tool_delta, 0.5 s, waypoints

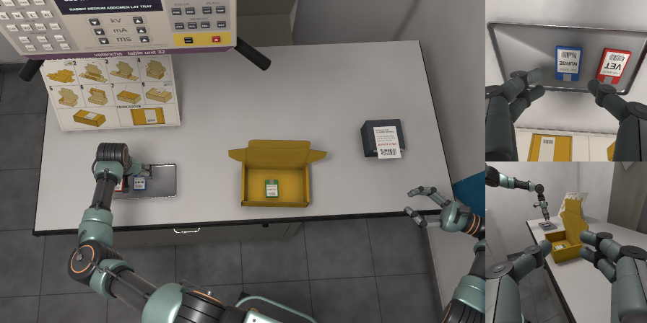R 490 1200 305, -93 0 37, 37 1 93, 33, tips 0 -26 146, 12 24 147, -12 24 147. L -337 1355 432, 3 100 7, -100 4 -5, 53, tips 0 36 146, 12 -35 147, -12 -34 146. Base. Camera 2234, 1 94 33, 100 -1 0

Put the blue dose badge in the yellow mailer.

R500500500500500500499t500501500i500499500m500499500 L505502561500500500501t500500500i500500500m500500500
